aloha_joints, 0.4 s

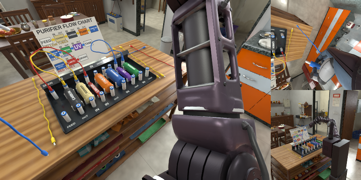R joints 135 35 -85 111 95 -68 -54, 458 -11 548, 94 -7 -34, -14 83 -54, 2, tips 14 27 90, 16 48 91, 5 37 53, -8 36 47, -18 35 42. Torso joints 753. Base. Head -41 46. Camera 112 -55 615, 53 -45 -72, -65 -76 0
[2.350, 0.613, -1.488, 1.938, 1.663, -1.189, -0.940, 0.03, 0.014, 0.027, 0.090, 0.016, 0.048, 0.091, 0.005, 0.037, 0.053, -0.008, 0.036, 0.047, -0.018, 0.035, 0.042, 0.753, 0.000, 0.000, 0.000, -0.710, 0.798]

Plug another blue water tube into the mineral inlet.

[2.350, 0.613, -1.488, 1.939, 1.662, -1.188, -0.939, 0.00, 0.019, 0.048, 0.078, 0.019, 0.030, 0.078, 0.005, 0.037, 0.053, -0.008, 0.035, 0.047, -0.018, 0.035, 0.042, 0.753, 0.000, 0.000, 0.000, -0.710, 0.798]
